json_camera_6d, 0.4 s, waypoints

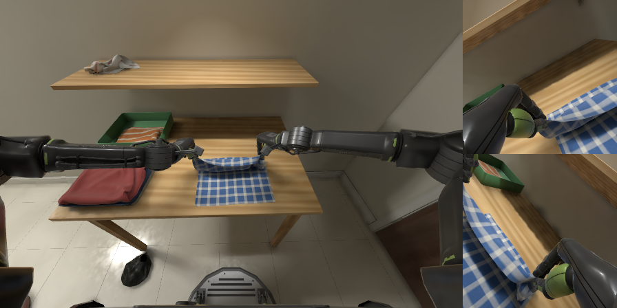R 122 -4 658, -9 58 81, -46 -75 48, 0, tips 10 36 124, 17 48 124, 5 49 126, -12 47 122, -28 49 109. L -144 12 624, 19 50 85, 3 86 -51, 0, tips 14 -43 125, 17 -52 126, 3 -48 125, -12 -47 121, -28 -49 109. Base. Head 0 46. Camera 604, 0 -69 -72
{"right": {"position": [0.122, -0.004, 0.658], "rotation": [-0.883, 0.329, -0.333, -0.460, -0.747, 0.480], "gripper": 0.000, "thumb": [0.010, 0.036, 0.124], "index": [0.017, 0.048, 0.124], "middle": [0.005, 0.049, 0.126], "ring": [-0.012, 0.047, 0.122], "little": [-0.028, 0.049, 0.109]}, "left": {"position": [-0.144, 0.012, 0.624], "rotation": [0.981, -0.120, -0.151, 0.027, 0.859, -0.511], "gripper": 0.000, "thumb": [0.014, -0.043, 0.125], "index": [0.017, -0.052, 0.126], "middle": [0.003, -0.048, 0.125], "ring": [-0.012, -0.047, 0.121], "little": [-0.028, -0.049, 0.109]}, "base": [0.000, 0.000, 0.000], "head": [-0.001, 0.800]}

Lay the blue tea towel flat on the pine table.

{"right": {"position": [0.125, 0.052, 0.657], "rotation": [-0.852, 0.395, -0.345, -0.523, -0.685, 0.508], "gripper": 0.000, "thumb": [0.018, 0.060, 0.115], "index": [0.019, 0.035, 0.119], "middle": [0.005, 0.042, 0.122], "ring": [-0.012, 0.047, 0.122], "little": [-0.028, 0.049, 0.109]}, "left": {"position": [-0.141, 0.073, 0.623], "rotation": [0.981, -0.131, -0.144, 0.027, 0.825, -0.565], "gripper": 0.000, "thumb": [0.017, -0.067, 0.114], "index": [0.020, -0.035, 0.119], "middle": [0.004, -0.041, 0.122], "ring": [-0.013, -0.047, 0.122], "little": [-0.028, -0.050, 0.109]}, "base": [0.000, 0.000, 0.000], "head": [-0.001, 0.801]}
